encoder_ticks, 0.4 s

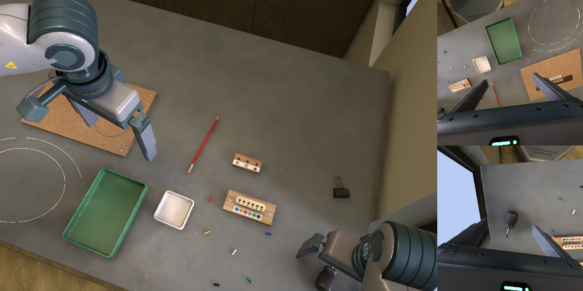R joints 41 7 -15 77 16 -116 14, 690 -213 41, 0 0 -100, 0 100 0, 128. L joints 81 39 -83 87 -97 91 -132, 675 260 172, 0 0 -100, 0 100 0, 128. Torso joints 767. Camera 520 -29 716, 39 20 -90, 51 -86 3
2520,2125,1882,2925,2232,731,2207,128,2970,2496,1104,3043,944,3082,542,128,767

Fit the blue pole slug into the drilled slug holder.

2519,2125,1881,2924,2232,733,2207,128,2968,2490,1105,3035,947,3083,550,128,767
